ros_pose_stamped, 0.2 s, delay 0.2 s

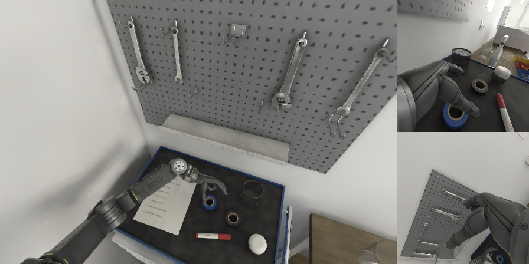R 418 -344 1569, 51 85 12, 83 -45 -31, 81, tips 13 -10 103, 18 89 104, 3 90 105, -11 90 102, -24 88 86. L 540 -12 1043, -50 -58 -65, -74 67 -2, 81, tips 12 9 104, 20 -87 105, 5 -87 106, -8 -34 55, -18 -33 50. Camera 214 -103 1780, 63 29 -72, 39 -92 -4
right_pose: {position: {x: 0.4183, y: -0.3440, z: 1.5688}, orientation: {x: -0.623, y: -0.231, z: -0.582, w: 0.469}}
right_gripper: {position: 0.0806}
right_thumb: {thumb_x: 0.0125, thumb_y: -0.0103, thumb_z: 0.1033}
right_index: {index_x: 0.0178, index_y: 0.0890, index_z: 0.1043}
right_middle: {middle_x: 0.0033, middle_y: 0.0896, middle_z: 0.1053}
right_ring: {ring_x: -0.0106, ring_y: 0.0899, ring_z: 0.1022}
right_little: {little_x: -0.0237, little_y: 0.0878, little_z: 0.0858}
left_pose: {position: {x: 0.5402, y: -0.0120, z: 1.0431}, orientation: {x: 0.367, y: -0.830, z: 0.178, w: 0.380}}
left_gripper: {position: 0.0806}
left_thumb: {thumb_x: 0.0124, thumb_y: 0.0086, thumb_z: 0.1037}
left_index: {index_x: 0.0199, index_y: -0.0869, index_z: 0.1047}
left_middle: {middle_x: 0.0051, middle_y: -0.0870, middle_z: 0.1055}
left_ring: {ring_x: -0.0084, ring_y: -0.0339, ring_z: 0.0554}
left_little: {little_x: -0.0183, little_y: -0.0331, little_z: 0.0502}

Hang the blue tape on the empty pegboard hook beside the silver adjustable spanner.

right_pose: {position: {x: 0.4184, y: -0.3444, z: 1.5687}, orientation: {x: -0.623, y: -0.231, z: -0.582, w: 0.468}}
left_pose: {position: {x: 0.5523, y: 0.0367, z: 1.0107}, orientation: {x: 0.418, y: -0.808, z: 0.190, w: 0.368}}
left_thumb: {thumb_x: 0.0125, thumb_y: 0.0082, thumb_z: 0.1041}
left_index: {index_x: 0.0198, index_y: -0.0870, index_z: 0.1052}
left_middle: {middle_x: 0.0050, middle_y: -0.0872, middle_z: 0.1055}
left_ring: {ring_x: -0.0084, ring_y: -0.0339, ring_z: 0.0555}
left_little: {little_x: -0.0180, little_y: -0.0331, little_z: 0.0499}
